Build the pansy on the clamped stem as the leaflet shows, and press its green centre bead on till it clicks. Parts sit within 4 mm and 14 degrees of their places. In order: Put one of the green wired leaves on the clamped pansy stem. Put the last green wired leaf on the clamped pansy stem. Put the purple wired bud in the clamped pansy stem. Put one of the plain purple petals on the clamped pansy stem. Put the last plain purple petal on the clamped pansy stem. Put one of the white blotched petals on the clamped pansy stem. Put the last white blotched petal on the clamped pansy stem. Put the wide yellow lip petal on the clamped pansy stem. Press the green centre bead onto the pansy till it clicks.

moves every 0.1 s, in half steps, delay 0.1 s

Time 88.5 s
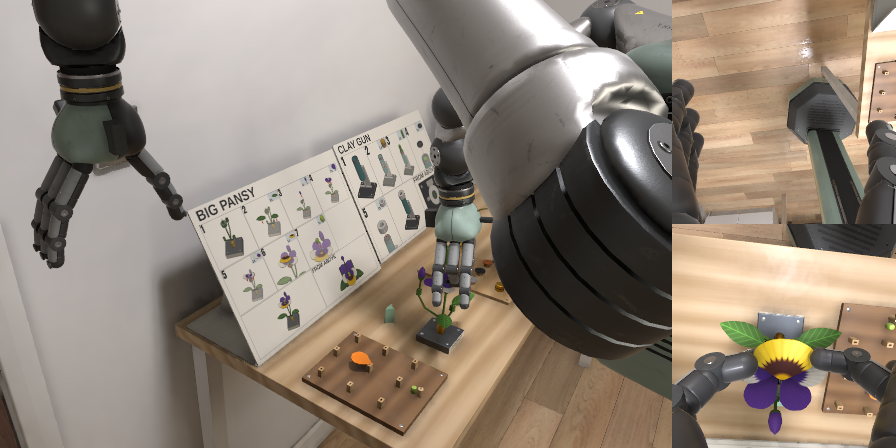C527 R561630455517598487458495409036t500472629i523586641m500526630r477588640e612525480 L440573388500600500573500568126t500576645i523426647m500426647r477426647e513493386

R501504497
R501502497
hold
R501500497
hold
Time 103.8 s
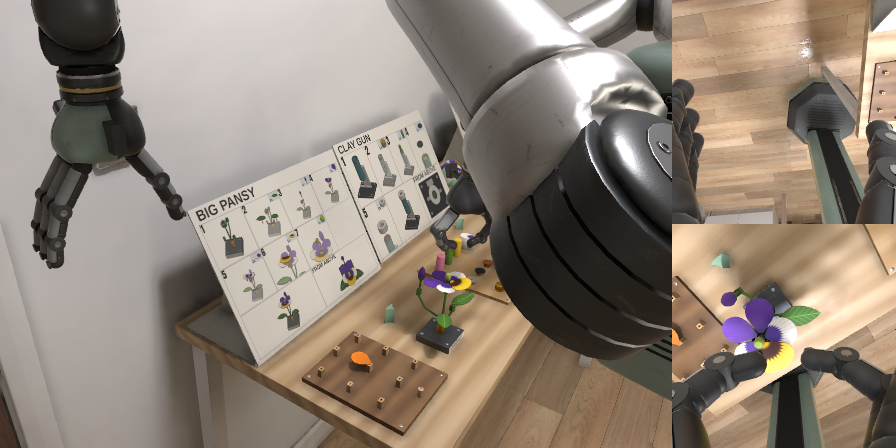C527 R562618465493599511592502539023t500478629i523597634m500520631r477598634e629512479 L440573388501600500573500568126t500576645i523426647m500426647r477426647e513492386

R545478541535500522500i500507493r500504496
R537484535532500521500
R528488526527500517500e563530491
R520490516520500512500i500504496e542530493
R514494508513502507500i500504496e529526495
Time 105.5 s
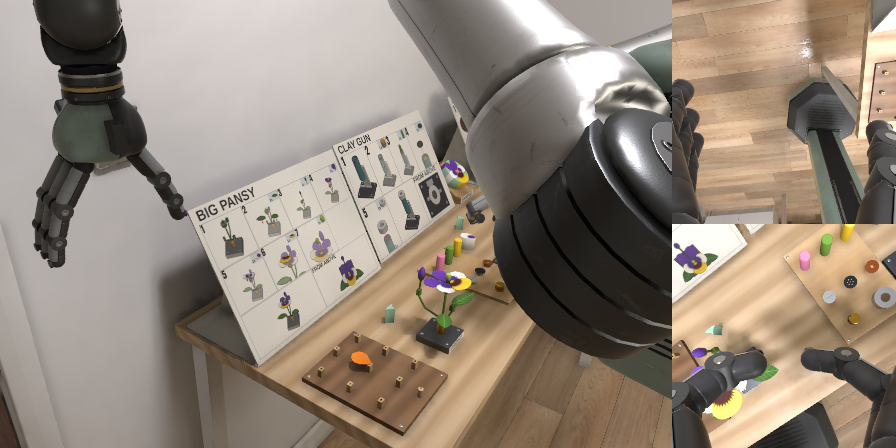C527 R574612479471585544591510541023t500478629i523598633m500520631r477602629e657522477 L440573388500600500573500568126t500576645i523426647m500426647r477426647e513493386

hold
Ri500504496
hold
hold
hold
Ri500504496
hold
hold
hold
hold
Ri500504497
hold
hold
Ri500504496
hold
Ri500504497
Ri500503498
Ri500504497
Ri500501499
done
